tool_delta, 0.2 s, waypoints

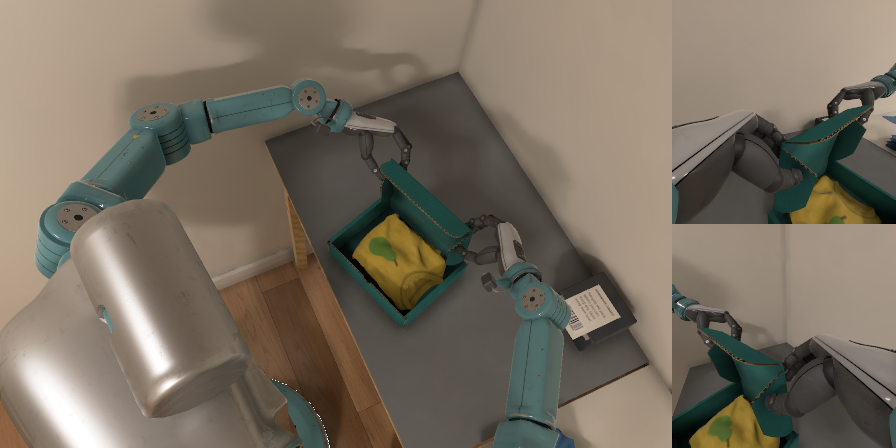R 248 1042 469, -60 70 38, 42 -14 90, 32, tips 16 24 124, 21 71 125, 4 71 125. L 110 1041 621, 34 70 -62, -93 14 -35, 28, tips 16 -25 124, 21 -69 125, 4 -68 126. Base. Camera 1254, 0 90 43, 100 0 0

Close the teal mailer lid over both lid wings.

R502490505495497494499t502501500i500500500 L503509504505498505499t502499500i500500500m500499499
